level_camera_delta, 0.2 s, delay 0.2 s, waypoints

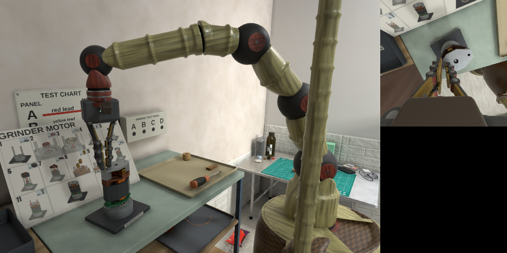R -247 248 637, -1 100 0, 84 1 55, 8. Camera 440, 0 22 97, 100 0 0

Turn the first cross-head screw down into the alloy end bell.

R508500500499613499492
